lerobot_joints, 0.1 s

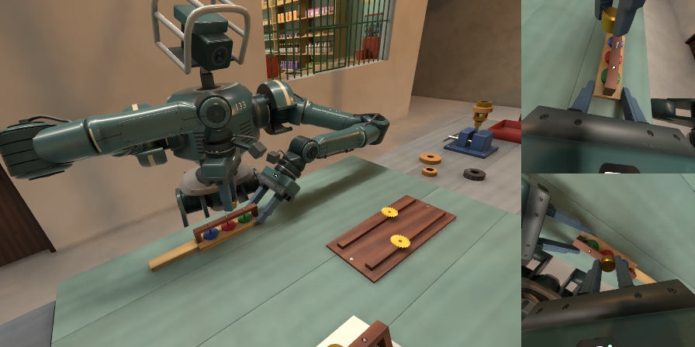R joints 108 31 -89 116 -71 92 -150, 358 -76 96, 0 1 -100, 82 -57 0, 25. L joints 69 48 -79 134 -105 43 1, 332 -11 21, 10 -79 -61, -99 -13 0, 47. Torso joints 261. Base. Camera 833 -189 415, -82 33 -47, 42 90 -10
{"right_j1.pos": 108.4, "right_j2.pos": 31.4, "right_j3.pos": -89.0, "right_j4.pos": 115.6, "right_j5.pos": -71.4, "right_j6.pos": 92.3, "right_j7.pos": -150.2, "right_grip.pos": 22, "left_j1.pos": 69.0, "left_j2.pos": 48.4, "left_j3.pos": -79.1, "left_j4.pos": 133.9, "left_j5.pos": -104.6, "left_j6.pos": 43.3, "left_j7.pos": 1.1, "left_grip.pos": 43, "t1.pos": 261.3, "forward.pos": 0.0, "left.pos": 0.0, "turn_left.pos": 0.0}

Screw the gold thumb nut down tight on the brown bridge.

{"right_j1.pos": 108.3, "right_j2.pos": 31.9, "right_j3.pos": -89.0, "right_j4.pos": 116.5, "right_j5.pos": -71.5, "right_j6.pos": 92.2, "right_j7.pos": -149.8, "right_grip.pos": 14, "left_j1.pos": 69.0, "left_j2.pos": 48.4, "left_j3.pos": -79.1, "left_j4.pos": 134.0, "left_j5.pos": -104.6, "left_j6.pos": 43.3, "left_j7.pos": 1.1, "left_grip.pos": 33, "t1.pos": 261.3, "forward.pos": -0.2, "left.pos": -0.1, "turn_left.pos": 0.0}
